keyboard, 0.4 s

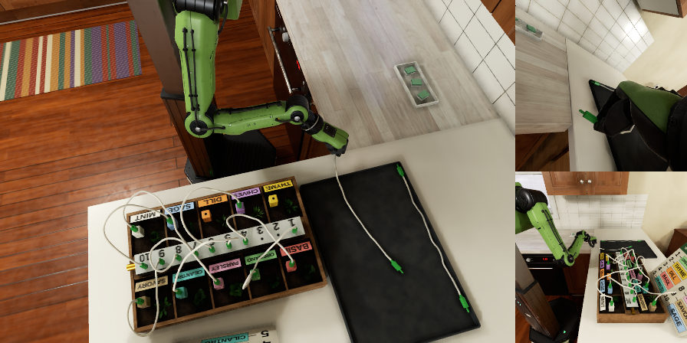R 232 959 526, 19 97 -14, 92 -23 -33, 0, tips 15 37 124, 16 54 126, 7 45 63, -10 42 56. Base. Camera 1934, -2 90 43, 100 2 0

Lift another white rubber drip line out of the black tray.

> a44 f14 w35 k5 q13 l6
